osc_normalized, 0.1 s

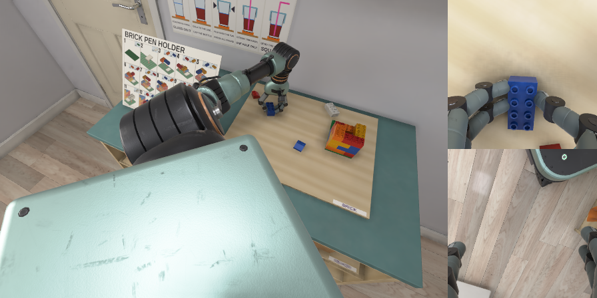R 249 -332 609, 0 0 -100, 34 94 0, 126, tips 0 -75 146, 12 74 147, -12 74 147. L 468 598 833, 0 0 -100, -95 31 0, 25, tips 0 21 144, 12 -21 146, -12 -21 146. Base. Head 71 55. Camera 76 69 1453, 19 53 -82, 94 -33 0

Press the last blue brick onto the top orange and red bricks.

[0.000, 0.000, 0.000, 0.000, 0.000, 0.000, -1.00, 0.000, 0.000, 0.000, 0.000, 0.000, 0.000, 0.000, 0.000, 0.000, 0.017, -0.020, 0.047, -0.001, 0.001, 0.028, 0.84, 0.000, 0.000, 0.000, 0.000, 0.000, 0.000, 0.000, 0.000, 0.000, 0.000, 0.000, 0.000, 0.000, 0.000]
